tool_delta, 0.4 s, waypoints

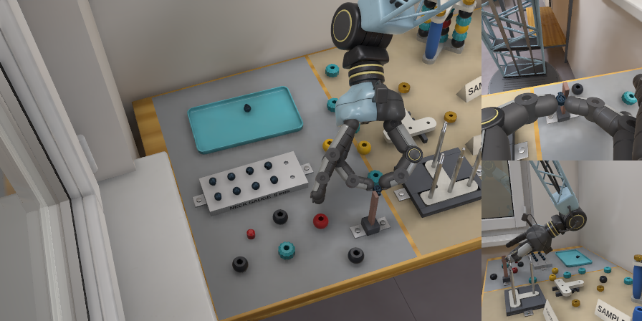R 162 839 594, 2 50 -87, -100 0 -2, 7, tips 0 -17 159, 30 101 174, 0 13 161, -30 95 177. Base. Camera 1715, -6 78 62, 100 8 0

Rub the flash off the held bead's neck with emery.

R501500497500500500493t500510494i500500500m500484490r500500499 B500500500
